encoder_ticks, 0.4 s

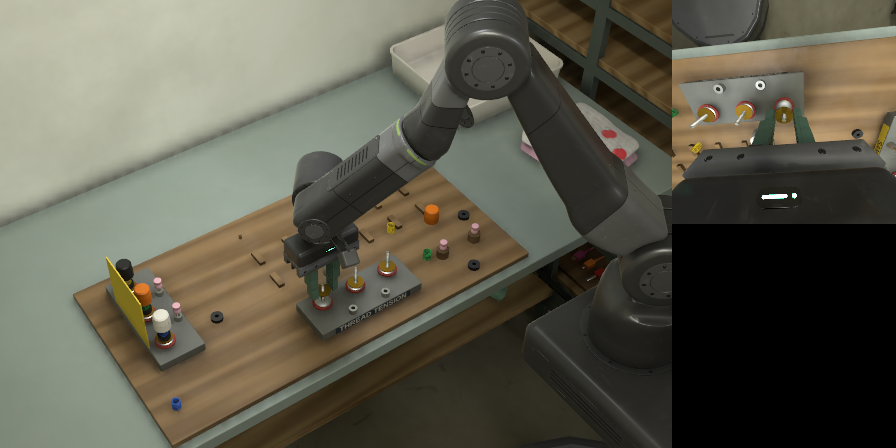R joints -52 46 91 0 43 52, 410 344 858, 0 0 -100, 0 100 0, 26. Torso joints 465. Base. Camera -524 936 2091, 59 -39 -70, -55 -83 0
1455,2573,3080,2047,2540,2639,26,465,0,0,2048

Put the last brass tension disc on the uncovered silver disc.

1454,2600,3082,2047,2513,2640,36,465,0,0,2048
